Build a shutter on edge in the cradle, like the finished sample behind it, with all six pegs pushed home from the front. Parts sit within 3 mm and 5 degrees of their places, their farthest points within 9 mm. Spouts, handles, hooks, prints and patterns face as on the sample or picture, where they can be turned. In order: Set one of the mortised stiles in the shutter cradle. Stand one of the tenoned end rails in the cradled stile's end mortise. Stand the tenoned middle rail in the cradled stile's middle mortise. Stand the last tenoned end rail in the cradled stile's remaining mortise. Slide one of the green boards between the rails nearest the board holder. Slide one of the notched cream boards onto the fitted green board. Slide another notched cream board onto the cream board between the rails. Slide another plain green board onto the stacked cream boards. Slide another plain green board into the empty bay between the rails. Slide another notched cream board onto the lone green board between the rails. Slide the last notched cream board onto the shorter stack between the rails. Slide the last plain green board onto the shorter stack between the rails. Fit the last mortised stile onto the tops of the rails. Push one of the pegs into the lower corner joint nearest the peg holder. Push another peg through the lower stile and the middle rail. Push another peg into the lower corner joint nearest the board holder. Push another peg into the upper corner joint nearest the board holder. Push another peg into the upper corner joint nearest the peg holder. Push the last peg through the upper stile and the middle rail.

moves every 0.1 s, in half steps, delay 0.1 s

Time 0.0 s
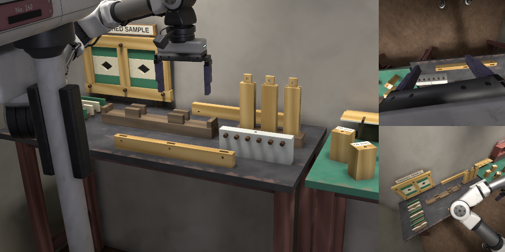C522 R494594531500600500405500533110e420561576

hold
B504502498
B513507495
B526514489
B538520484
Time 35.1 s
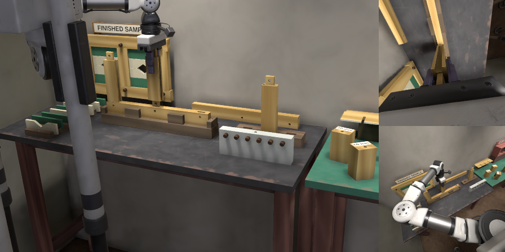C522 R466611644499600501455500411022e380548619

R500532500
R501534502
R501534502
R501534502
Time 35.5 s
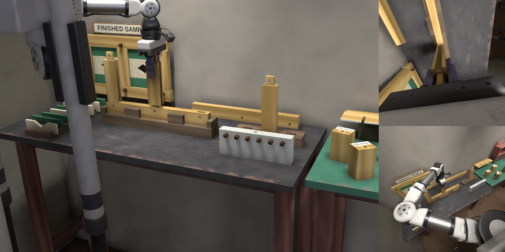C522 R466616644499600500455500411022e380550619

hold
hold
hold
R501510502
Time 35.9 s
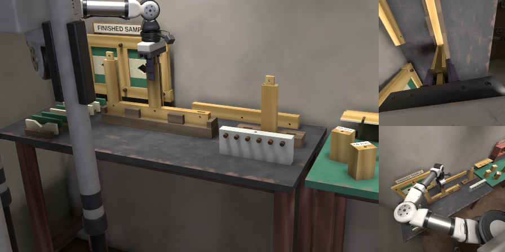C522 R466617644500600500455500411022e380551619

R500502500500500500524
R500500500
hold
hold
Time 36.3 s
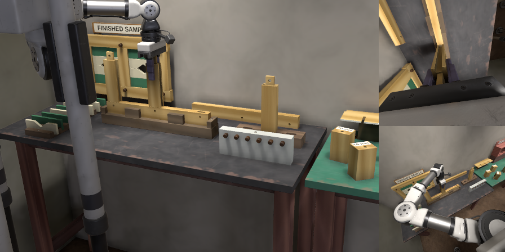C522 R466617644500600500455500411024e379551619

hold
hold
hold
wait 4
R500478500
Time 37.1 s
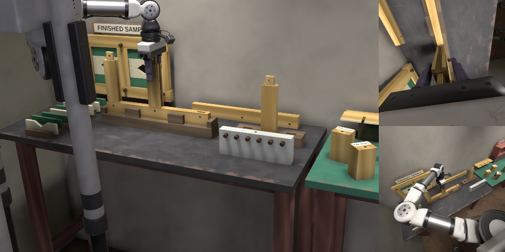C522 R466617644500600500455500411046e379551619

R500454500
R500426500
R502410499
R503408498
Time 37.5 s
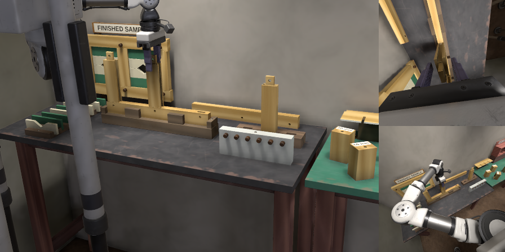C522 R466606644500600500455500411046e379546618

R507422496
R527442487
R551460476
R575478465
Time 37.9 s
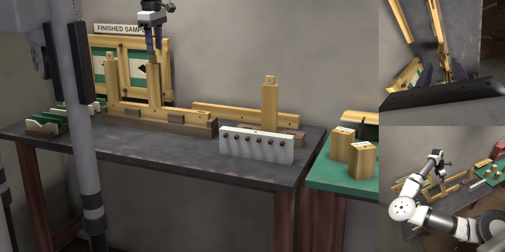C522 R469591642500600500455500411046e382539617

R591490460
R599500457e585514531
R600506456e589522530
R599512457e589516523
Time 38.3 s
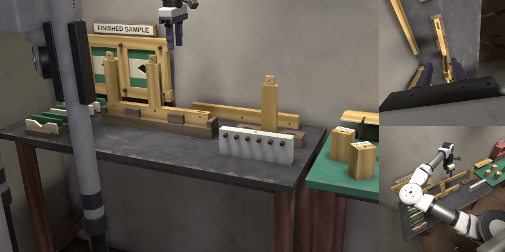C522 R488589634499600500455500411046e397537621

R597514458502502499500
R599514457
R600514459
R600514459
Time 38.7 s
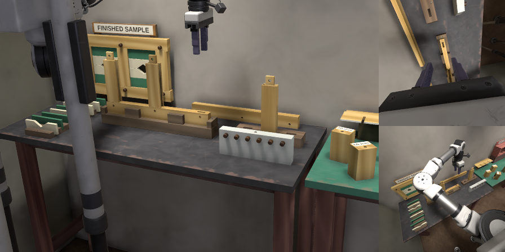C522 R508592625500600501455501411046e416539624

R599514462
R599514462
R600514463
R601512465
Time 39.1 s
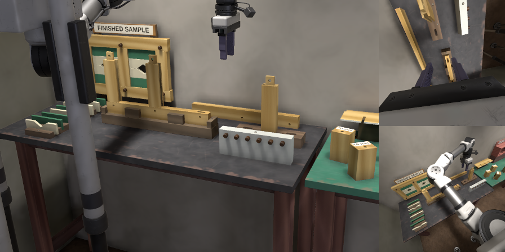C522 R529595616500600501455501411046e437541622

R602512467
R601516468
R594524472
R572536479
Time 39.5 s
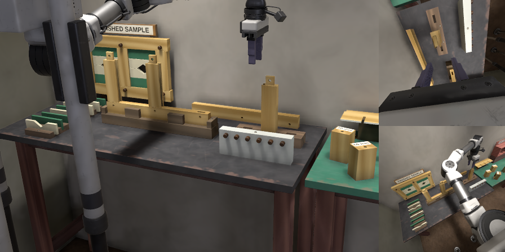C522 R550598609499600501455501411046e458544615

R548546486
R523544492
R508536497
R501520502
